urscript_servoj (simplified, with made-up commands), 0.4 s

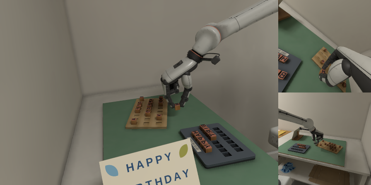R joints 30 -2 118 -2 33 -29, 539 -249 90, -5 -10 -99, 96 -28 -2, 6, tips 22 45 176, 23 82 178, 9 64 89, -14 60 80, -31 60 72. Torso joints 410. Base. Camera 890 456 431, -25 -91 -34, -95 30 -9
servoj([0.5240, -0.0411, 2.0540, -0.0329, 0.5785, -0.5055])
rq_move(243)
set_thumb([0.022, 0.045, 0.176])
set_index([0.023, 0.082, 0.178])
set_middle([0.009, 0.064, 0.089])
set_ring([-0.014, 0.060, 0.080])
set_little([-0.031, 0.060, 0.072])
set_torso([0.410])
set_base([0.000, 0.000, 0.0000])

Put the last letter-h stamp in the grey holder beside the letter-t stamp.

servoj([0.2948, -0.1579, 2.1598, -0.2951, 0.6368, -0.2035])
rq_move(255)
set_thumb([0.023, 0.063, 0.171])
set_index([0.025, 0.065, 0.172])
set_ring([-0.015, 0.061, 0.080])
set_little([-0.031, 0.059, 0.072])
